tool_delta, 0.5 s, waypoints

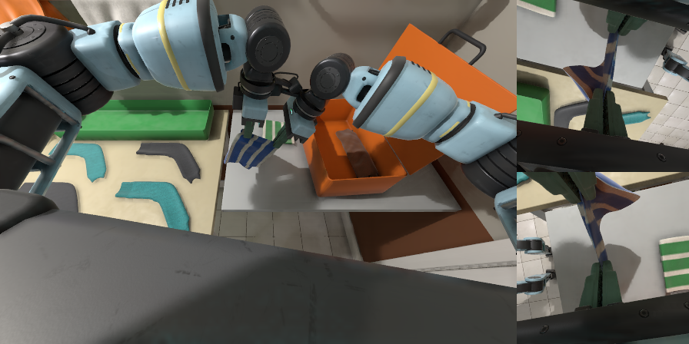R 55 368 335, -42 91 1, -2 -2 100, 2. L -27 324 333, -19 98 2, 1 3 -100, 3. Base. Head 9 57. Camera 1307, 0 84 54, 100 0 0

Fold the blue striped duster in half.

R503500503502510501498 L498499494497491501497 B500500500 E500500
